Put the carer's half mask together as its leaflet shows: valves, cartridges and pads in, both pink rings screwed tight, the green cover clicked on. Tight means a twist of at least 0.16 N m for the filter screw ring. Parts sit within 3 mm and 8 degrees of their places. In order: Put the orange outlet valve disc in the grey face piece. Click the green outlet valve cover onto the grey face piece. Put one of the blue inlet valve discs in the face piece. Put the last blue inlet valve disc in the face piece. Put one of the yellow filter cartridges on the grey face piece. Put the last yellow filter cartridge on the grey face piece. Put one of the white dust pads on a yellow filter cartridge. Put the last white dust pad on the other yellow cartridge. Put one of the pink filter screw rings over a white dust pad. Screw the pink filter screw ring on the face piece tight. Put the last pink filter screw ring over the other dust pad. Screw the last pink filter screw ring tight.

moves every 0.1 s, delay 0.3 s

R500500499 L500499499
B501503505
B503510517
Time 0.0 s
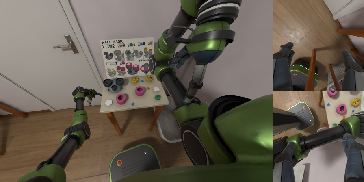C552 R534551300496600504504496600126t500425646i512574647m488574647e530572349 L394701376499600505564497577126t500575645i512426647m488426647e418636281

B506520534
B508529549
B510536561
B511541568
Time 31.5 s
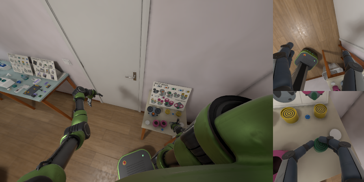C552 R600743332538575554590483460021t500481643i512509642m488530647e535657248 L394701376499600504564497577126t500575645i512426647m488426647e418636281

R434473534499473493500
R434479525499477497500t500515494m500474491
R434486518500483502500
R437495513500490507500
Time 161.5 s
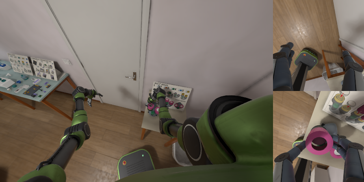C552 R539727374503600501597497525060t500463645i512540647m488539646e550651294 L394701376499600504564497577126t500575645i512426647m488426647e418636280

R501512498
R501510497500503500500
R501507498500514500500
R501507498500528500500
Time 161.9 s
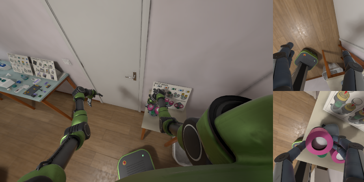C552 R539732374503600501597497525060t500463645i512540647m488539646e550650295 L394700376499600504564497577126t500575645i512426647m488426647e418636280

R501507498500545500500
R501507498500559500500
R501507498500568500500
R502507498501572500500
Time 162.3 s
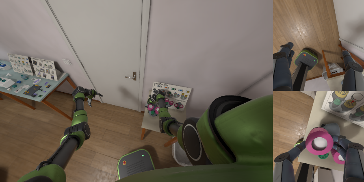C552 R540733375503600501599497514060t500463644i512540646m488539646e550651295 L394700376499600505564497577126t500575645i512426647m488426647e418636281

R502507498501572500500
R502507498501570500500
R501507498501563500500
R501506497501554500500
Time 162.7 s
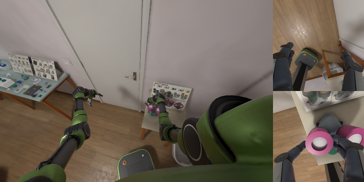C552 R540733376503600499587497451060t500463644i512540646m488539646e549655284 L394701377499600505564497577126t500575645i512426647m488426647e418636281

R501504498501538500500
R500503498500523500500
R500502498
hold
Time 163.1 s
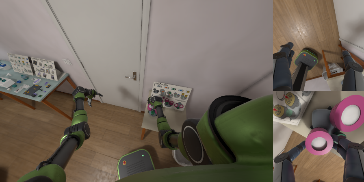C552 R540733376501600498535498406060t500462644i512540646m488539646e547657277 L395701377499600505564497577126t500575645i512426647m488426647e418636281

hold
hold
hold
Rt500521495i500482497m500483497
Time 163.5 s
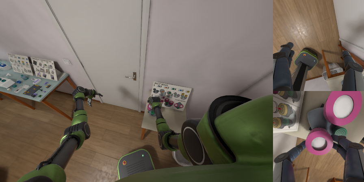C552 R540733376501600498516498401060t500463644i512540646m488539646e547657275 L394700376499600505564497577126t500575645i512426647m488426647e418636281

R500503498t500504500i500497500m500497500
Rt500499500i500501500m500501500
R500501498500500500500t500498500i500502500m500502500
R501493498501499500500t500497500i500503500m500503500
R501485498502496500500t500497500i500503500m500503500
R501484498502483501500t500497500
R500489498501467501500t500497500i500500501m500501500
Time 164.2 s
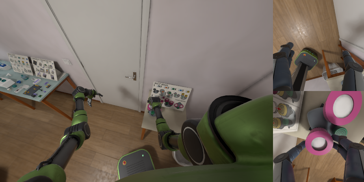C552 R540734376501600498516498401064t500460644i512542646m488541646e546657275 L394700376499600505564497577126t500575645i512426647m488426647e418636281

R500495499500450501500t500498501i500499500
R500498500500439501500i500499500
R500498501500431501500
R499498501501426501500
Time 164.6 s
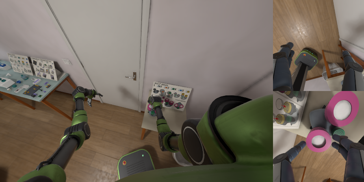C552 R540730375501600499529499404070t500457644i512545647m488543646e547657273 L394700376499600504564497577126t500575645i512426647m488426647e418636280

R499498501501424502500
R499498500500422502500
R500498499499422502500
R500498498499422501500
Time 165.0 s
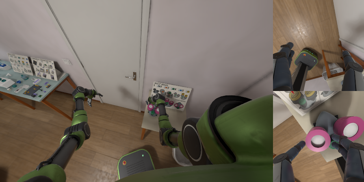C552 R540730375502600499583498444071t500455645i512543647m488543646e549655281 L394700376499600504564497577126t500575645i512426647m488426647e418636281

R500498498498422501500
R500498498498422500500
R500498498498422500500
R500498497498422500500
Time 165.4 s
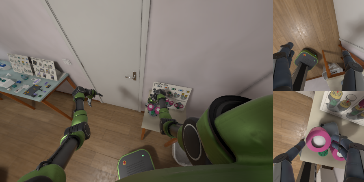C552 R540730375501600501597499524071t500455645i512543647m488543646e550650295 L394700376499600504564497577126t500575645i512426647m488426647e418636280

R500497497498422499500
R500497497498422499500
R500497498499422499500
R501498498499422498500
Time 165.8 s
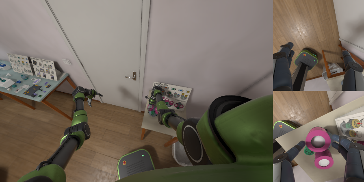C552 R540730375500600502547499588071t500455645i512543647m488543646e548643308 L394700376499600504564497577126t500575645i512426647m488426647e418636280

R501498499499422498500
R501499498499422498500
R501499499499422498500
R501499498500421499500
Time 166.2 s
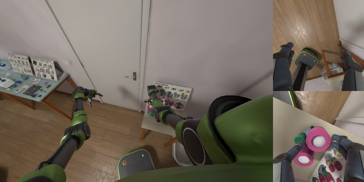C552 R540730375499600501467499594071t500455645i512543647m488543646e542642310 L394700376499600504564497577126t500575645i512426647m488426647e418636280

R502499499500421499500
R502499499501421499500
R502499499501422499500
R501499499501422499500
